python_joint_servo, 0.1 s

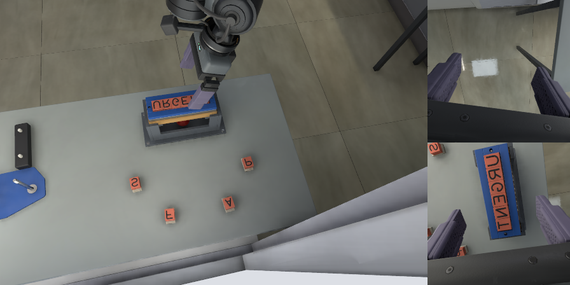R joints -26 5 15 120 -56 -102 -31, 233 -361 1003, -10 -36 -93, -96 26 0, 94. L joints 79 28 -94 93 -71 -13 -57, 506 92 1130, 11 -13 -99, -49 -87 6, 94. Torso joints 682. Base. Camera 564 -507 1536, -33 22 -92, 45 89 5
right.servo_j([-0.460, 0.096, 0.260, 2.097, -0.975, -1.788, -0.534])
right.gripper.move(0.094)
left.servo_j([1.371, 0.488, -1.639, 1.615, -1.248, -0.224, -0.995])
left.gripper.move(0.094)
torso.move(0.682)
base.move(0.000, 0.000, 0.000)

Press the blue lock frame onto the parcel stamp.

right.servo_j([-0.441, 0.031, 0.233, 2.157, -0.953, -1.887, -0.573])
